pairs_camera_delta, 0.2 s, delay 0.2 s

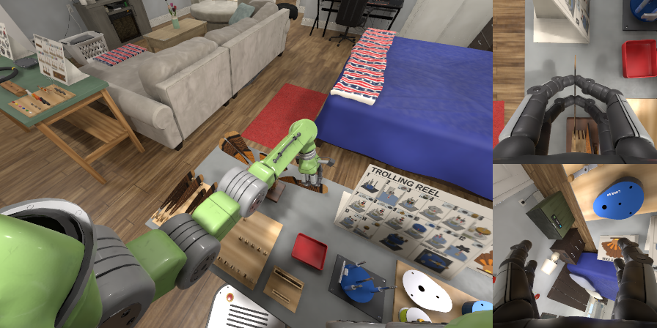R 772 393 360, 64 49 59, -50 -32 81, 126, tips 18 -74 147, 18 74 147, -18 74 147, -18 -74 147. L 277 76 766, 36 72 59, -51 68 -52, 0, tips 19 5 145, 18 -6 146, -18 -5 145, -18 6 145. Base. Head 12 52. Camera 804, 0 -62 -79

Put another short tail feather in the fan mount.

R: position x=+0 y=+0 z=+0 thumb thumb_x=+0 thumb_y=+0 thumb_z=+0 index index_x=+0 index_y=+0 index_z=+0 middle middle_x=+0 middle_y=+0 middle_z=+0 ring ring_x=+0 ring_y=+0 ring_z=+0 | L: position x=-10 y=-2 z=+7 rotation rx=+0.0 ry=+0.1 rz=+0.0 thumb thumb_x=+0 thumb_y=-30 thumb_z=-22 index index_x=+0 index_y=+43 index_z=-36 middle middle_x=+0 middle_y=+43 middle_z=-37 ring ring_x=+0 ring_y=-41 ring_z=-34 | base forward=+0 left=+0 turn_left=+0.0 | head pan=-0.1 tilt=+0.0
